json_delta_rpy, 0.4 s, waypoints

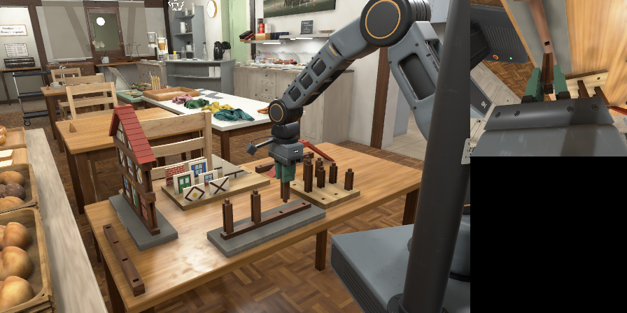R 438 214 149, 0 0 -100, 96 28 0, 20. Base. Camera -402 496 521, 93 -16 -33, -18 -98 -4

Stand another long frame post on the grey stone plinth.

{"arm": {"position": {"x": -6.4, "y": 14.0, "z": -13.4}, "rotation": {"roll": 0.4, "pitch": -0.3, "yaw": 5.7}, "grip": 0.00}}
